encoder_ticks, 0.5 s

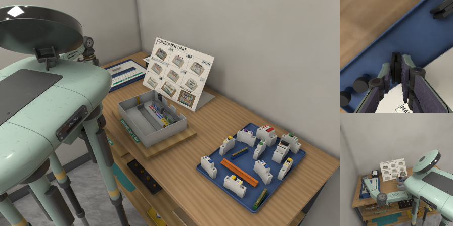R joints -75 101 85 82 79 96 -118, 713 315 41, 0 0 -100, 94 34 0, 15. Torso joints 571. Base. Camera -374 -603 829, 72 28 -63, 34 -94 -4
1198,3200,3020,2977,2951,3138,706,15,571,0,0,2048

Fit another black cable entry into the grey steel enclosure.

1201,3219,3007,2967,2936,3155,708,7,571,0,0,2048
